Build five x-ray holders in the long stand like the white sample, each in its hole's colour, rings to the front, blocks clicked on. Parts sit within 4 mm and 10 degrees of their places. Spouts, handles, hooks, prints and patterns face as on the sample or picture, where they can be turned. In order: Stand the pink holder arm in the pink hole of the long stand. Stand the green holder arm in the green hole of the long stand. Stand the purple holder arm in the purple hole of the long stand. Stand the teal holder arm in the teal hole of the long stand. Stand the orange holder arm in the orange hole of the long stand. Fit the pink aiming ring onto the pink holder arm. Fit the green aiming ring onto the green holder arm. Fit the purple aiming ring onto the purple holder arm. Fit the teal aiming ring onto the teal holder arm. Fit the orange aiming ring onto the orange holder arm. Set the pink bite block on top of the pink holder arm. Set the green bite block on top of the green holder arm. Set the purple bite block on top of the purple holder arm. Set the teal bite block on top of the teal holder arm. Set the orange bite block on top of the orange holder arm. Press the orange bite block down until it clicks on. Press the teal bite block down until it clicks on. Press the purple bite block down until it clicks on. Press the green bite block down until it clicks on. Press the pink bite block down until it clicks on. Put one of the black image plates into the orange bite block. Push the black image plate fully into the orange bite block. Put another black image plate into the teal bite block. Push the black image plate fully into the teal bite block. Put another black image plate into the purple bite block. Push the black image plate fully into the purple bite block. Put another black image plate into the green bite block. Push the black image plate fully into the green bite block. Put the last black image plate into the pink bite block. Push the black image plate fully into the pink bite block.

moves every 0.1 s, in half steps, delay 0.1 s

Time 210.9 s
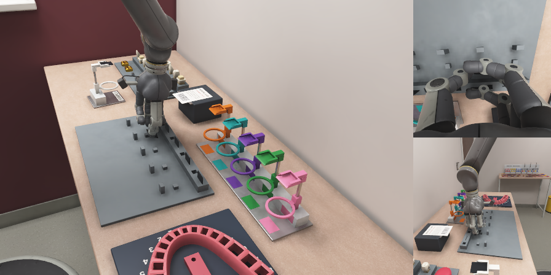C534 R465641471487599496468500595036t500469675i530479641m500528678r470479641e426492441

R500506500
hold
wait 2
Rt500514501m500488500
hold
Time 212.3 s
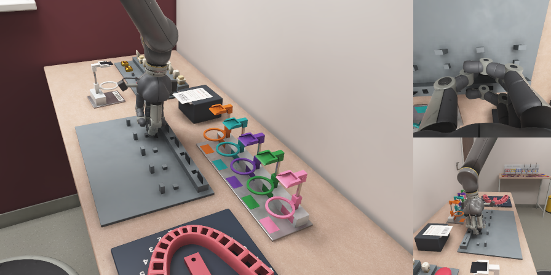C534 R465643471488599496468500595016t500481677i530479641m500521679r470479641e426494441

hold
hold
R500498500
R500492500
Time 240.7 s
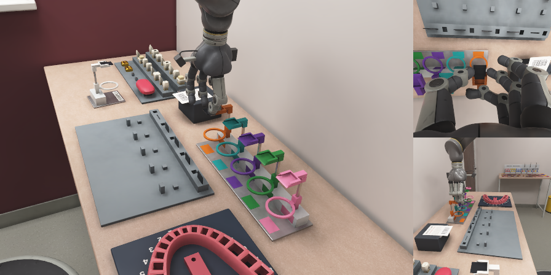C534 R508613457496600505460494591031t500468673i530540678m500521677r470479641e435491417

Rt500504503m500507501
Rt500505502m500502501
hold
hold
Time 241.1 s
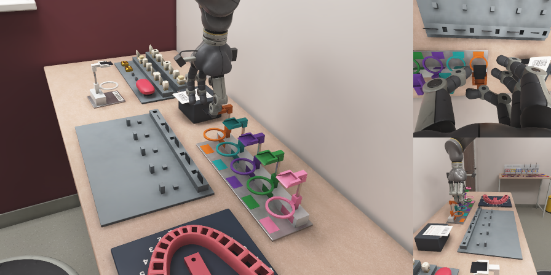C534 R508613457496600505460494591043t500465675i530539678m500531678r470479641e435491417

hold
R500480500
R496462498
R476458488
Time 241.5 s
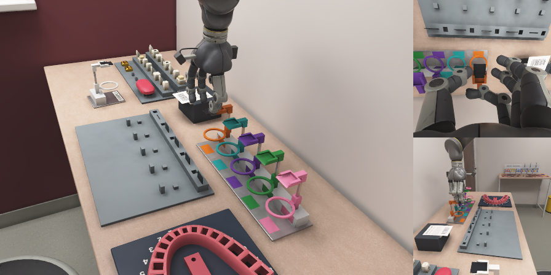C534 R508610457496600505460494591040t500467675i530539678m500531678r470479641e435491417

R453466477
R452472476e466452491
R463478480498500501500e472464496
R477488489
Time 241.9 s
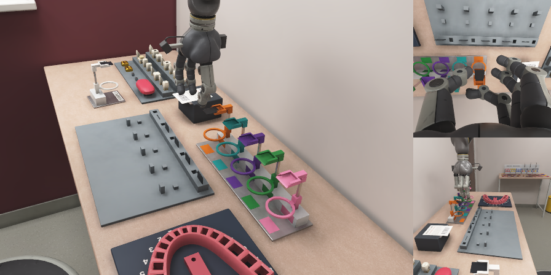C534 R500604453497600505460494591040t500467675i530539678m500531678r470479641e428480414

R488494494
R493498498
hold
R500500500
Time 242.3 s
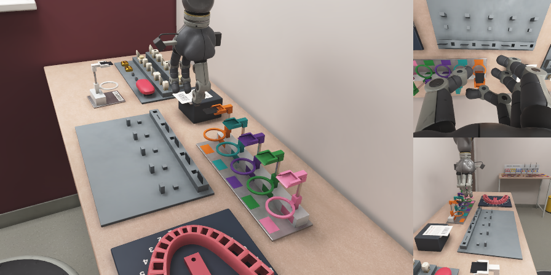C534 R497602451496600505460494591040t500467675i530539678m500531678r470479641e426477414

hold
Rr500506510
Rr500513514
Rr500515515
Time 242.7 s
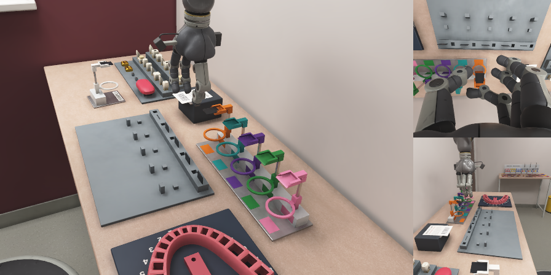C534 R497602451496600505460494591040t500467675i530539678m500531678r470481646e426477414

Rr500517514
Rr500518512
Rr500519511
Rr500520510
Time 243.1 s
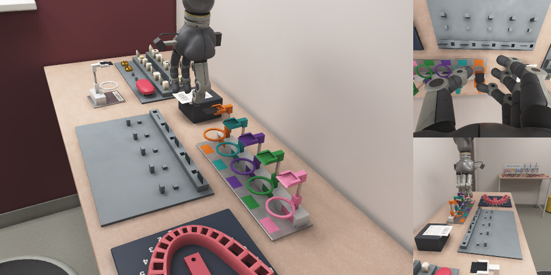C534 R497602451496600505460494591040t500467675i530539678m500531678r470499661e426477414

Rr500521509
Rr500522507
Rr500519506
Rr500515505
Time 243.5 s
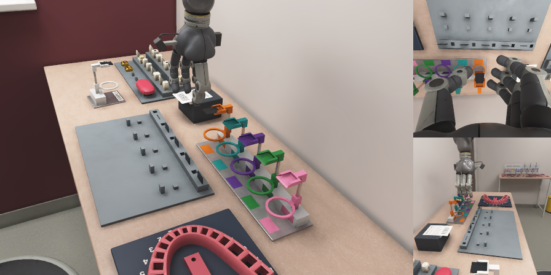C534 R497602451496600505460494591040t500467676i530539678m500531678r470526674e426477414

hold
Rr500505502
R499500498502500499500
R498504497504502489500
